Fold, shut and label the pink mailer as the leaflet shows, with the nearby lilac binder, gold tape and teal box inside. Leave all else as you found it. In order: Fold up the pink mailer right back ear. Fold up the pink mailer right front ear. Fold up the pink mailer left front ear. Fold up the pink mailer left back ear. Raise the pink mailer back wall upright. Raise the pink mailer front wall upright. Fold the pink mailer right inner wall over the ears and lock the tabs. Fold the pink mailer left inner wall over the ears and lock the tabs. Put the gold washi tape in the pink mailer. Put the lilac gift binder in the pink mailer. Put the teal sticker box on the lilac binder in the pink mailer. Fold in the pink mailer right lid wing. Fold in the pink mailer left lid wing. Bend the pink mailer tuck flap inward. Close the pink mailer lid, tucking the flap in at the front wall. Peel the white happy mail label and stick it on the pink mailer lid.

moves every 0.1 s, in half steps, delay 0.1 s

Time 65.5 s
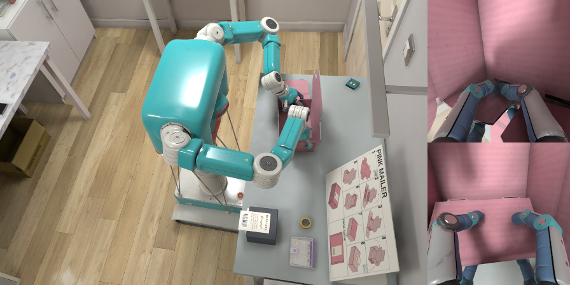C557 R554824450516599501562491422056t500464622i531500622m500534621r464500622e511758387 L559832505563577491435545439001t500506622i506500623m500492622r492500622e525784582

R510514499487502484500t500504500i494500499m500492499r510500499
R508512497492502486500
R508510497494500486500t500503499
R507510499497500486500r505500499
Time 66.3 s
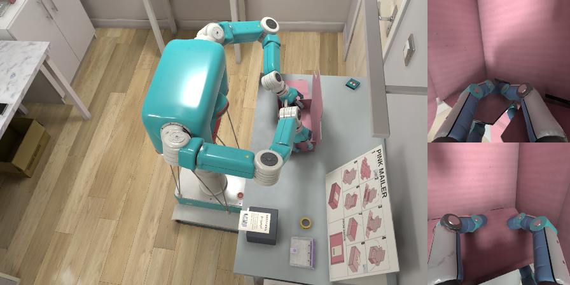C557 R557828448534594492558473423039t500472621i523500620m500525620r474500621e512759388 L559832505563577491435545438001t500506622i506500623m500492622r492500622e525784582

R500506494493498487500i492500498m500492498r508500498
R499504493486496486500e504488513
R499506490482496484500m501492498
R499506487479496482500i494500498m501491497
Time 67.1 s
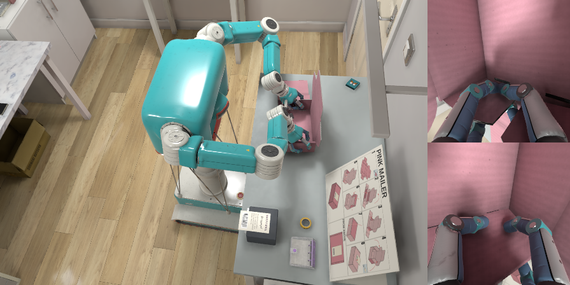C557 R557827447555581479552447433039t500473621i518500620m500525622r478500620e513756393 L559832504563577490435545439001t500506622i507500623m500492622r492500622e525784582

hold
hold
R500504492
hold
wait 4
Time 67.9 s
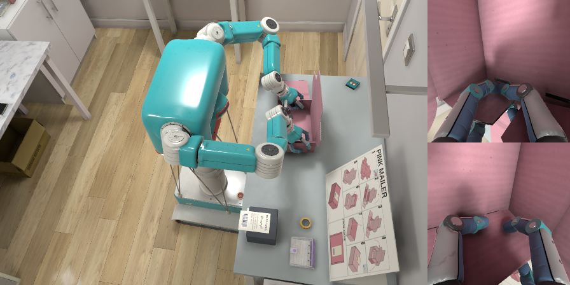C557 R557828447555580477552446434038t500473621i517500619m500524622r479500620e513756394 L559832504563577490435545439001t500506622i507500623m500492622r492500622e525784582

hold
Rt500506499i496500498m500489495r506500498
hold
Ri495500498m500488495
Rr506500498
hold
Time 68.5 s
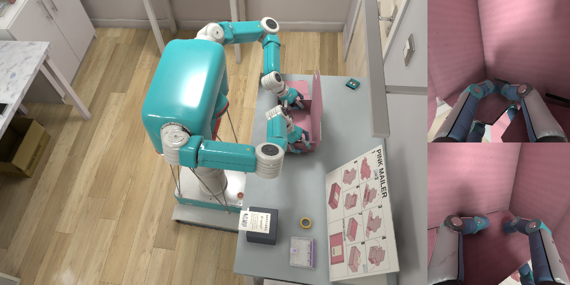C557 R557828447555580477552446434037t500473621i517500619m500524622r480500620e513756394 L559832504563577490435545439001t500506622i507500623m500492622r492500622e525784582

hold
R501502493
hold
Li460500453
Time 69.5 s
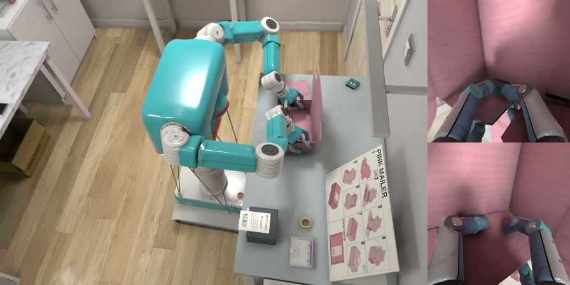C557 R557828447555580477552446434036t500474621i517500619m500523622r480500620e513756394 L559832504563577490435545439001t500506622i507500623m500492622r492500622e525784582

hold
hold
hold
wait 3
R501500493t500513495i487500493m500481490r513500493
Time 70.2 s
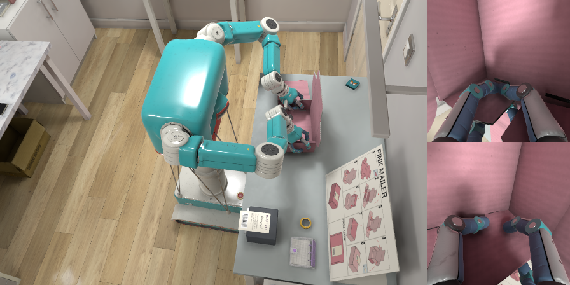C557 R557827446555580477552445434036t500474621i517500619m500523622r481500620e513756394 L559832504563577490435545439001t500506622i507500623m500492622r492500622e525784582

R501500493500502500500t500518492i481500488m500475485r520500488
R501500493501502499500i480500488m500475485
R500498497503500500500t500511495
R499498501t500503499m500482490r514500492
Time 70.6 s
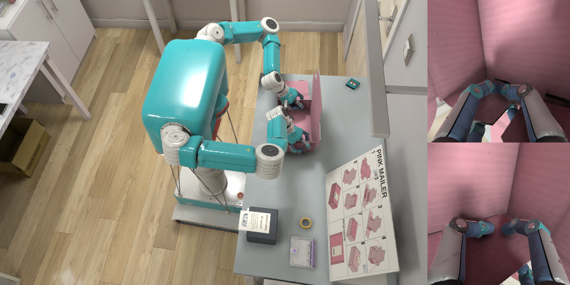C557 R557828445555580477551445434017t500485617i513500617m500516618r487500617e513756393 L559832504563577490435545439001t500506622i507500623m500492622r492500622e525784582

R499498501503498500500t500501500i484500490
Rm500484490
R499498501503500497500i484501489r513501492
Ri484501489r513501492
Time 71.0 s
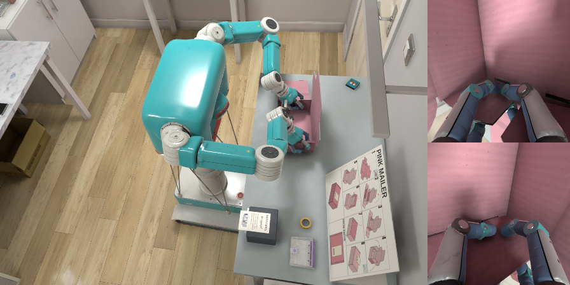C557 R557827445555581479552447433015t500486617i513500617m500515618r487500617e513756392 L559832504563577490435545439001t500506622i507500623m500492622r492500622e525784582

R499498501503500500500i484501489m501484490r513501492
R499498501503500500500i483501489m501484490r513501492
R499498501504502499500i483501489m501484490r513501492
Ri483502488m501484490r513502492
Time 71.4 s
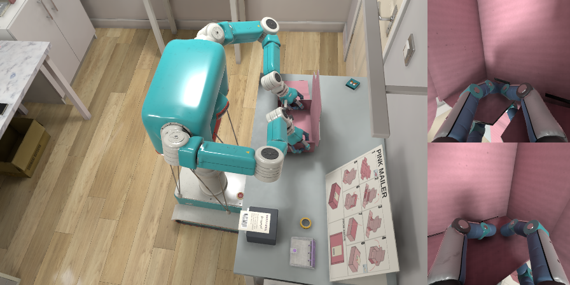C557 R557827445555581481552448432015t500486617i513500617m500515618r487500617e513756391 L559832504563577489435545439001t500506622i507500623m500492622r492500622e525784582

R500498503503500500500i483502488m501484490r513502492
R500498503503500500500i483502488m501485491r513502492
R499498501503500497500i483502488m501485491r513502492
Ri483502488m501485491r513502492 Lt501472475i460500451m501539456
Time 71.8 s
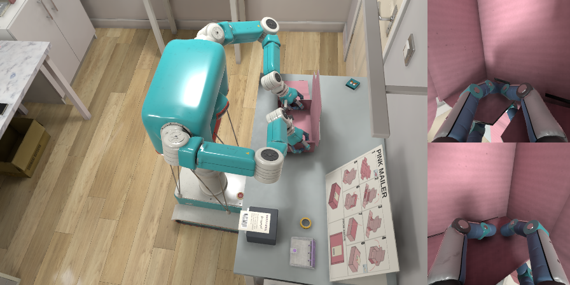C557 R557827445555582482552450431015t500486617i513500617m500514618r487500617e512756390 L559832504563577489435545439001t500506622i507500623m500492622r492500622e525784582

Ri483502488m501485491r513502492
R500498503500502500500i482502487m501485491r513502492
Ri482502487m502485491r513503492
Rt500504497i486500491m500484490
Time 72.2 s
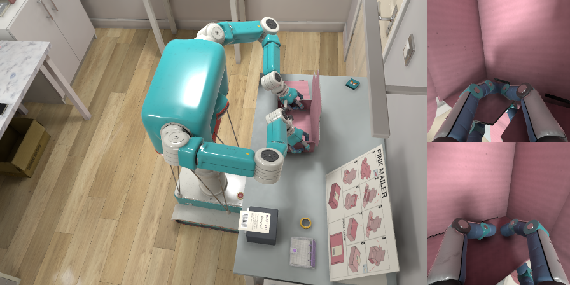C557 R557827445556581483552450430015t500486617i513500617m500514618r487500617e512756389 L559832504563577489435545439001t500506622i507500623m500492622r492500622e525784582

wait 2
R500502503489500500500t500500501i490500494m500489493r508500495
R499508504480500500500t500497501i493500496m500492495r505500497
R499512504486502500500t500496502i496500498m500494497r502500499
R497514503494502500500t500496502i497500499m500495498r501500500
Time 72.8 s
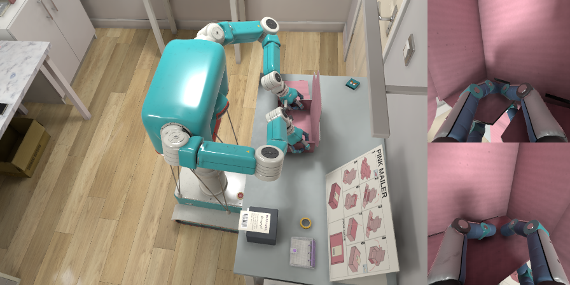C557 R557828445556580477552445434016t500485617i513500617m500515618r487500617e513756393 L559832504563577490435545439001t500506622i507500623m500492622r492500622e525784582

R497516503t500497502i499500500m500496499r499500501
R499520504t500499501i499500500m500498499
R499520504t500501500m500499500
R499520504t500501499i501500500m500501500r500500499
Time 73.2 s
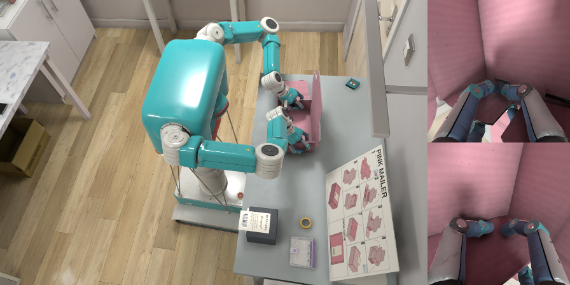C557 R557829445554580476553445435021t500481619i513500618m500516619r486500617e513756394 L559832504563577490435545439001t500506622i507500623m500492622r492500622e525784582

R500522503t500500499i502500500m500501500r499500499
R499522501
R499524501
hold
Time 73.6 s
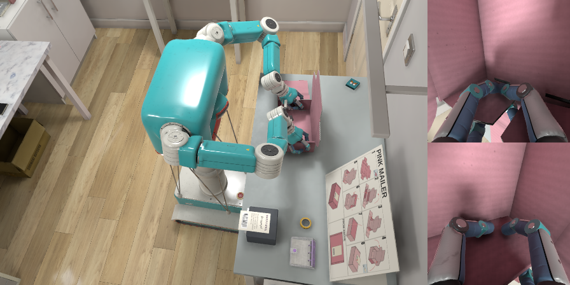C557 R557829446553582476554446435022t500482618i515500618m500518619r485500617e513757394 L559832505563577490435545439001t500506622i507500623m500492622r492500622e525784582

R500516500m500499499
R500506500
R501498499
R501490499
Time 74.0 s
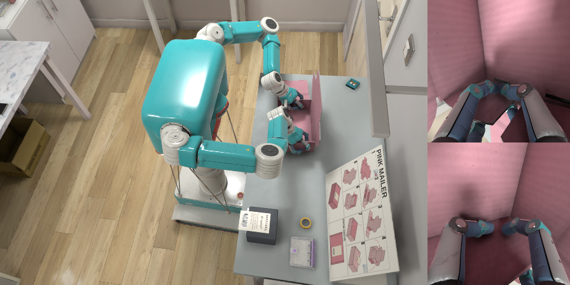C557 R557829446552582476554447435023t500482618i515500618m500518619r485500617e513757394 L559832505563577490435545439001t500506622i507500623m500492622r492500622e525784582

hold
hold
Rm500499499
Rt500501500
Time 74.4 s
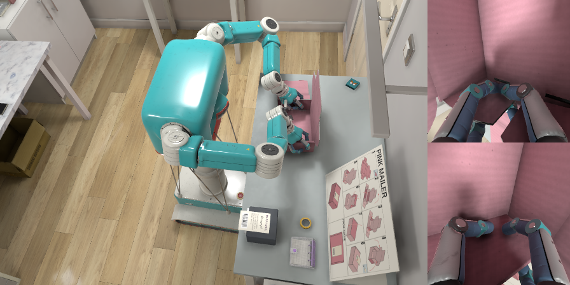C557 R557828446554580475552445435023t500482618i515500618m500518618r485500617e513756394 L559832505563577490435545439001t500506622i507500623m500492622r492500622e525784582

R501498501500500500500 Lt501474478i461500454m501537460r538500461
R503500500508500506500m500499500 Lt501476481i463500460m501535465r535500466
R504502499517502511500 Lt501478483i464500463m501533468r533500469
R504504499521502513500m500498500 Lt501479485i466500466m501532471r532500472
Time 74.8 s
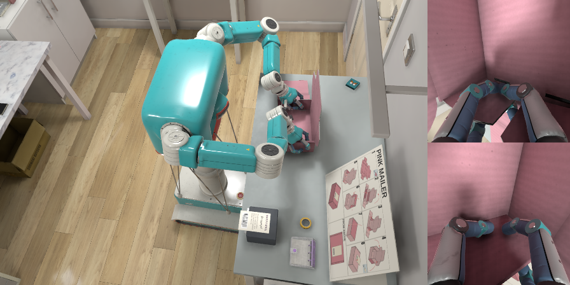C557 R557828446553582477553447434022t500482618i515500618m500518618r485500617e513756393 L559832505563577490435545439001t500506622i507500623m500492622r492500622e525784582

R504504499523500514500t500500499 Lt501480486i467500468m502531473r531500474
R506502497523500514500 Lt501481486i467500469m502530474r530500475
R506502497521502513500 Lt501481487i468500470m502529475r529500476
R503502500514502509500m500501500 Lt501481487m502529476r529500477
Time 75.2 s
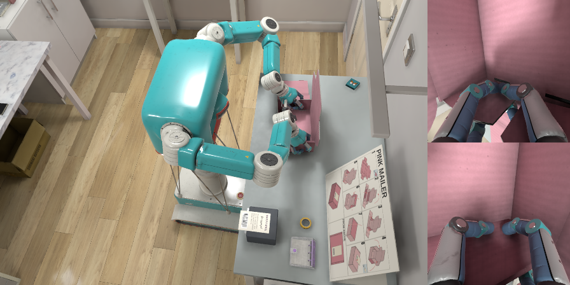C557 R558829445544589491557465426021t500482617i515500618m500517618r485500617e511758386 L559832504563577489435545439001t500507622i507500623m500492622r492500622e525784582

Rt500500501 Lt501482487i468500471m502529476r528500477
R500498500 Lt501482487i469500471m502528476
Rt500493506i510500506m500505505r489500507 Lt501482488i469500472m502528477r528500478
Rt500495505r489500506 Lt501482488m502528477
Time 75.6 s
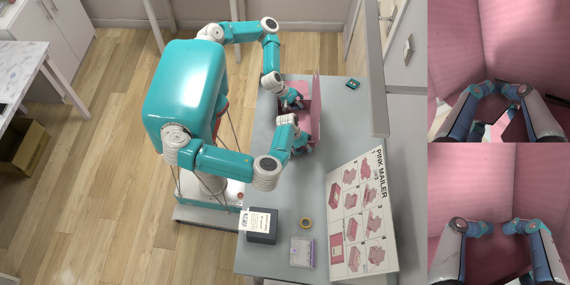C557 R558830445541591497558471424022t500482618i515500618m500517618r484500617e510758383 L559832504563577489435545439001t500507622i507500623m500492622r492500622e525784582

Rt500497504m500503504 Lt501482488m502528477
Rt500503501i504500501m500498501 Lt501482488m502528477
Rt500505500m500496500 Lt501482488m502528477
Rt500505500m500495500 Lt501482488m502528477r527500479
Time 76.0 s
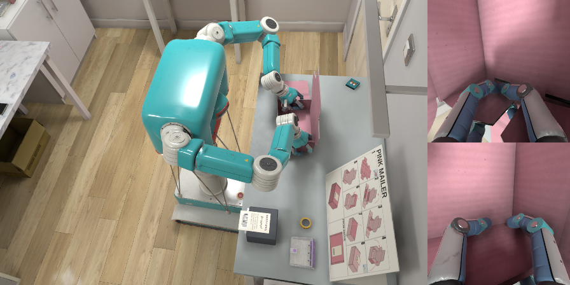C557 R558830445541591497558471424030t500478623i525500623m500521623r474500623e510758383 L559832504563577489435545439001t500507622i507500623m500492622r492500622e525784582

Rt500505500m500495500 Lt501482488m502528477
Rt500505500m500495500 Lt501482488m502528477
Rt500505500m500495500 Lt501482488m502528477
Rt500505500m500500499 Lt501482488m502528478
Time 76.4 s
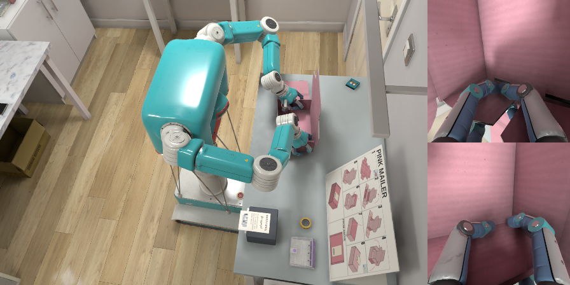C557 R558830445541591497558471424019t500484623i526500623m500517623r474500623e510758383 L559832504563577489435545439001t500507622i507500623m500492622r492500622e525784582

Rt500504498i494500498m500493497r505500499 Lt501482488m502528478
Rt500511493i482500492m500481489r517500493 Lt501482488m502528478
Rt500514491i477500489m500476486r522500490 Lt501482488m502528478
Rt500511493i486500493m500481489r514500493 Lt501482488m502528478
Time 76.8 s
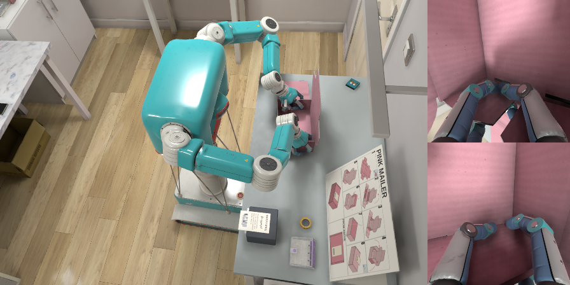C557 R558830445541591497558471423013t500488622i520500621m500514623r479500621e510758383 L559832504563577489435545439001t500507622i507500623m500492622r492500622e525784582

Rt500512492i492500496m500479487r508500496 Lt501482488m502528478
Rt500514491i489500495m500476485r511500495 Lt501482488m502528478
Rt500516490i487500493m500474482r514500493 Lt501482488m502528478
Rt500518488i484500490m500471479r517500490 L503504497501498501500t501482487m502527477
L503498492503498508500t501486491i475500480m502522484r521500485
R499498501500498500500 L503496492501500504500t500495498i491500495m501508496r508500496
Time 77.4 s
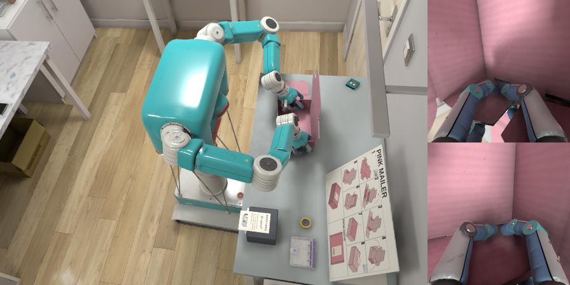C557 R558830445541591496557471423011t500489621i512500618m500513622r486500619e510758384 L559832504560579490433543439001t500507622i507500623m500492622r492500622e526784581

Lt500501500i501500500m500499500r499500500
Rm500472480 Lt500502500i502500500m500498500r498500500
Lt500503500i503500500m500497500r497500500
Lt500504499i504500499m500497499r496500499
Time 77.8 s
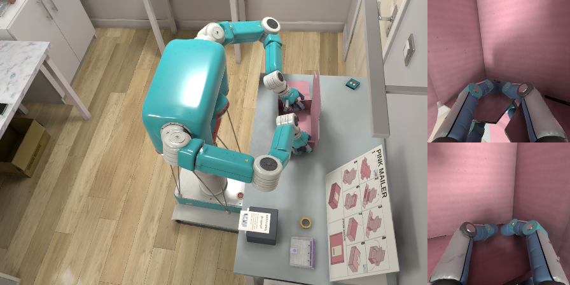C557 R558830445541591496558471424011t500489622i512500618m500513622r486500618e510758384 L560832503559580490433542439006t500509623i509500623m500490623r491500623e526783581

L500498500500500500500t500513500i515500500m500488500r487500500
Lt500524499i521500500m500477499r478500500
Lt500522500i521500501m500475500r480500501
Lt500512500m500486500
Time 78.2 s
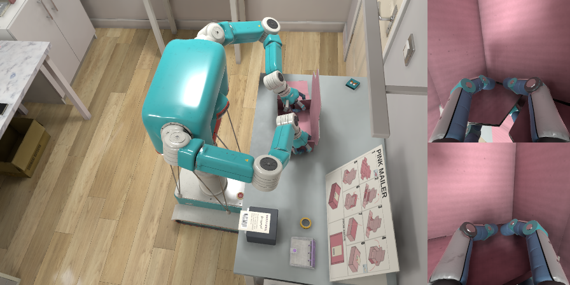C557 R558830445541591496558471424011t500489621i512500618m500513622r486500619e510758384 L560832503559580489433542439029t500522623i520500623m500479623r480500622e526784581

R500496500 Lt500506501i507500500
Lt500505502m500500501r495500501
Lr495500501
Lt500505502m500501500r494500501
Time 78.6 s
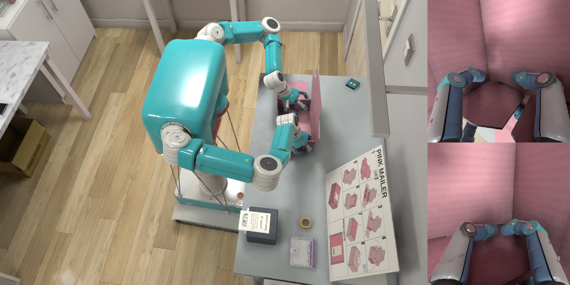C557 R558830445541591496558471424011t500489621i512500618m500513622r486500619e511758384 L560832503559580489433542439052t500531622i533500623m500465623r469500622e526783581

L496498501t500506502
L496480504501500504500r494500501
L496456507500500511500t500506501
L493432513497498520500t500501500r499500500
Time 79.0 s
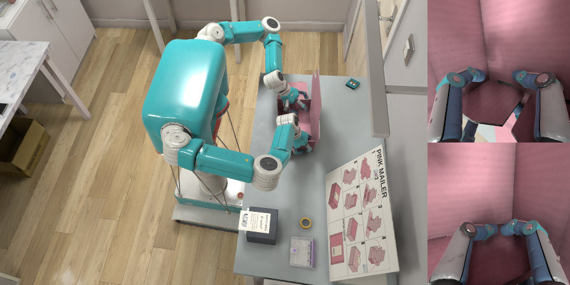C557 R558830445541591496558471424011t500489621i512500618m500513622r486500619e511758384 L559829504557581490432540439056t500536624i533500623m500466623r464500623e527780581

L484424518493496527500t500498499r502500500
L480426523489498531500t500497499
L479434527484500532500
L483442537479502530500r502500500
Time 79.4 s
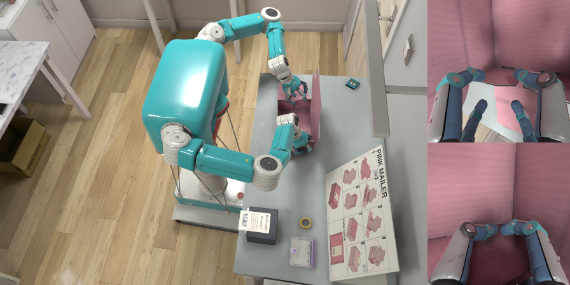C557 R558830445541591496558471424011t500489621i512500618m500513622r486500619e511758384 L557816507543589486427525436055t500535623i533500623m500466623r465500623e528772586

Rt500517489i483501490r517501490 L490452547474504525500t500499500
L496460555472506523500
Ri483501489r517501490 L500466559470506521500
R497498497508500500500 L503474562469506520500
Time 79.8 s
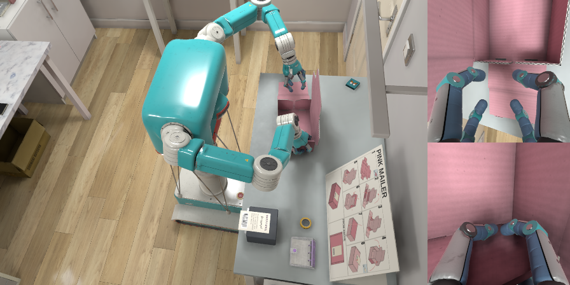C557 R558830445541591496558471424011t500489622i512500618m500513622r486500619e511758384 L554805516524592469423499436054t500534623i533500623m500466623r466500623e518762600

R497498494516500499500 L503482565469508520500
R499496493518500499500i483501489r517501489 L503494571469508520500
R499494496518500499500 L504506578467506518500
R499496496518500499500 L507522589466506517500
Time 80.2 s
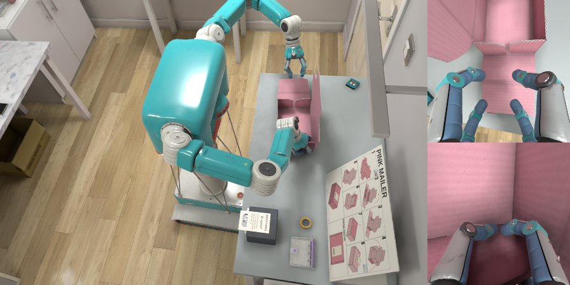C557 R558830444541591506558479421011t500489622i512500618m500513622r486500619e508760377 L555802532507583445422470445054t500534623i533500623m500466623r467500623e499755614

R497496494518500499500 L507534589467508515500
R497498494518500499500i483501489r517501489 L507544586469508514500
R500498494518500499500i483501489r517501489 L505552574473506513500
R497498494518500499500i483501489r517501489 L503556542484504507500
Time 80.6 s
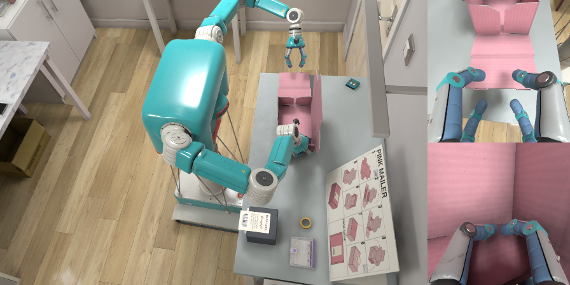C557 R558830444542589516558487419011t500489622i512500618m500513622r486500619e505762372 L557808548497570429424451456054t500534623i533500623m500466623r467500623e494760617

R497496494518500499500i483501489r517501489 L499550513494502503500
Ri483501489r517501489 L497530500
Ri483501489r517501489
Ri483501489r517502489
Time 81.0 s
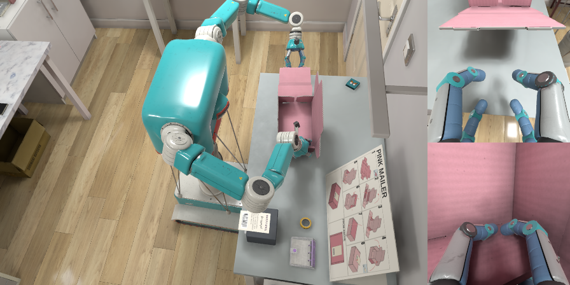C557 R558830443543587526558496419011t500489621i512500618m500513622r486500619e502764367 L557819553493564423426445461054t500534623i533500623m500466623r467500623e493768616

Ri483502489r517502489
Ri483502489r517502489
Rt500516490i483502489r517502489
Ri483502489r517502489
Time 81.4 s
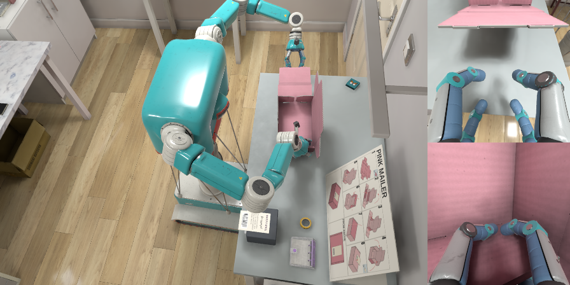C557 R558830443543587526558496419011t500489622i512500618m500513622r486500619e502764368 L557819553493564424426445461054t500534623i533500623m500466623r467500623e493768616

R499496499i483502488r517502489 L497496500
Ri483502488r517502489
Ri483502488r517502489
Ri483502488r517502489
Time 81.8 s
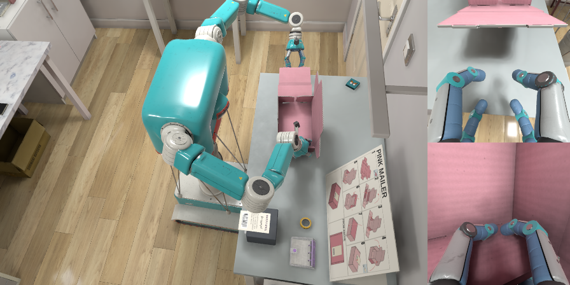C557 R558830443543587526558496419011t500489622i512500618m500513622r486500619e502764367 L557819553493564424426446461054t500534623i533500623m500466623r467500623e493768616

Ri483502488r517502489
Ri483502488r517502489 L497488494
Ri483502488r517502489 L497470486
R497496500i483502488r517502489 L497462475
Ri483502488r518502489 L496470465
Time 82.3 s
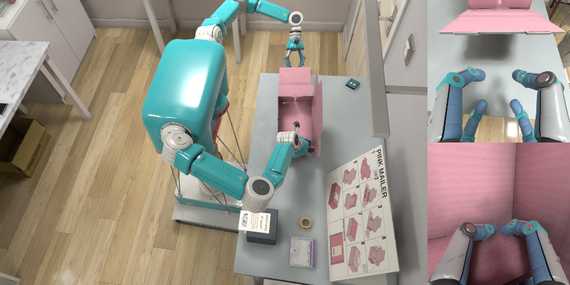C557 R558830443543587526558496419011t500489622i512500618m500513622r486500619e502764367 L556816552493564424426445461054t500534623i533500623m500466623r467500623e493766616

Ri483502488r518502488 L496486462
Ri483502488r518502488 L496498459
R500496503494500500500i482502488r518502488 L497506466
R499496507483500500500i482502488r518502488 L496510482
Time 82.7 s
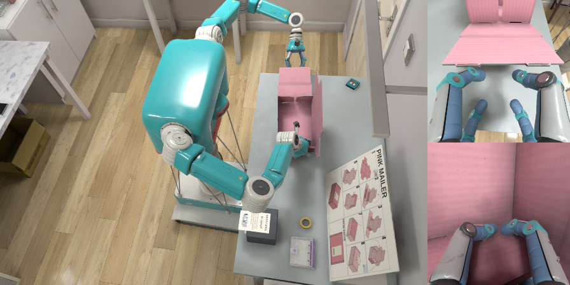C557 R558830443543587526558496419011t500489622i512500618m500513622r486500619e502764367 L556813544493564424426446461054t500534623i533500623m500466623r467500623e495766615

R499494510473500501500i483502488r518502488 L497512492
R500494511470500501500i483502488r518502488 L497516489
R500496511472500503500i483502488r518502488 L497518483
R499498510472500503500i483502488r518502488 L496518476
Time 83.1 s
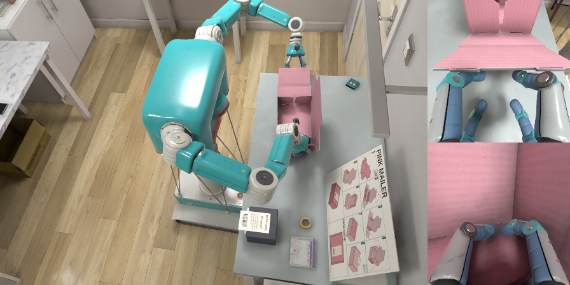C557 R558830444542590511558483420010t500489621i512500618m500513622r486500619e507761375 L556816541493564424426446461054t500534623i533500623m500466623r467500623e496769614

R497498508476500501500i483502489m500473481r517502488 L497512477t500509500i510500500m500491500r491500500e509506494
Ri483502489r517502488 L497498480501500499500t500511500i512500500
Ri483502489r518502488 L497488483t500511500i512500500
Ri483502489r517502488 L496484484504500499500t500503500i509500500
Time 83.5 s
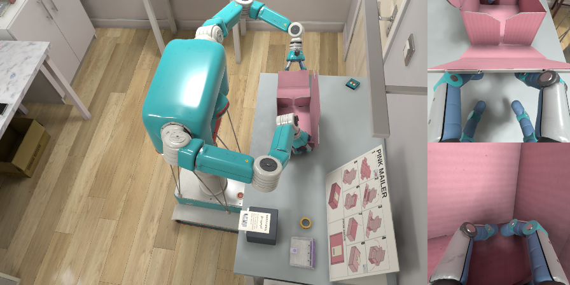C557 R558830445541591497558471424010t500489621i512500618m500513622r486500618e510759383 L555819536493565424425446461069t500542623i541500623m500460623r460500624e498770613

Ri483502489r517502488 L497484486t500499500m500499500
Ri483502489r517503488 L497486486503500500500
Ri483503489r517503489 L497484480506500500500t500503500i507500499m500496500r496500500
Ri483503489r517503489 L496478473507500499500t500503500
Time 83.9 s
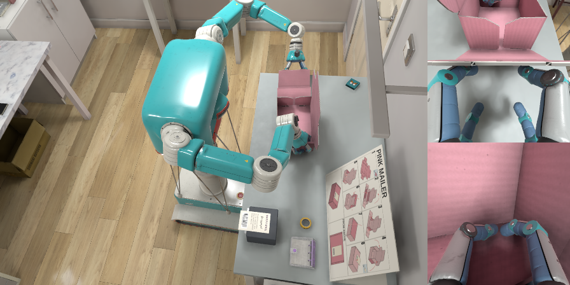C557 R558830445541591497558472423011t500489621i512500618m500513622r486500618e510759383 L555816533493566425425447460071t500543623i546500623m500458623r458500623e499769613

Rt500515491i483503489r517503488 L494476466510500499500t500506500i509500499m500493500r493500500
Ri483503489r517503488 L495476460511500500500
Ri483503489r517503488 L495476458513500499500t500506500i509500499m500494500r494500499
Ri483503489r517503489 L496480456516500499500t500504500i507500500r496500500
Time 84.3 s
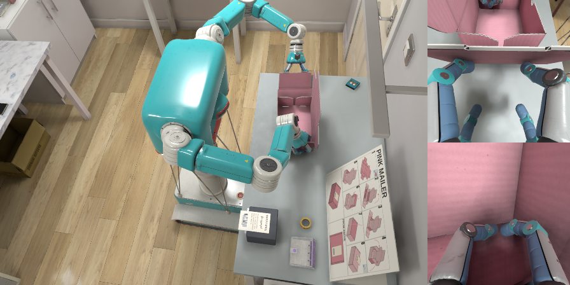C557 R558830445541591497558472423011t500489621i512500618m500513622r486500618e510759383 L554812525494572431425451455084t500549623i553500622m500452623r452500624e505766610

Ri483503489r517503488 L496482456517500497500m500497500r497500500
Ri483503489r517503488 L495484455517502497500
Ri483503489r517503488 L494488466513500499500i502500500
Ri483503489r517503488 L496494484506500500500i500500501
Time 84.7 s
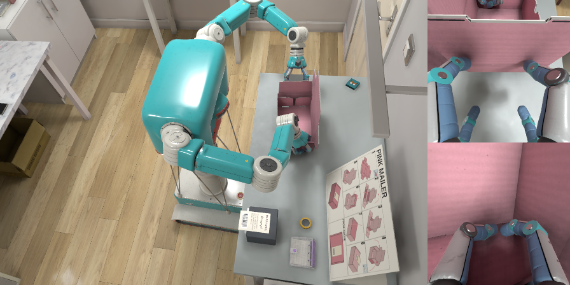C557 R558830445541591497558472423011t500489621i512500618m500513622r486500618e510759383 L554809517495579439424457451090t500552623i557500623m500449623r448500623e511765606

Ri483503489r518503488 L497496497503500500500i499500500
Ri483503489r518503488 Li498500500
Ri483503489r518503488
Ri483503489r518503488 Li499500500
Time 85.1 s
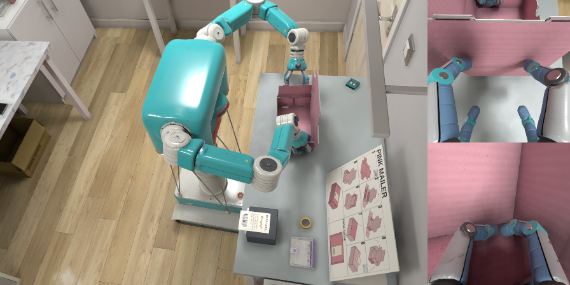C557 R558830445541591497558472424011t500489621i512500618m500513622r486500618e510759383 L553808515495581442425459449090t500552623i555500623m500448623r448500623e513765604

R499498501499500501500i483503489r518503488 L497498497i499500501
Ri483503489r518503488 L499500484i499500501
Ri483503489r518503488 L499504467i499500500
R499496499i483503489r518503488 L499510453i499500500
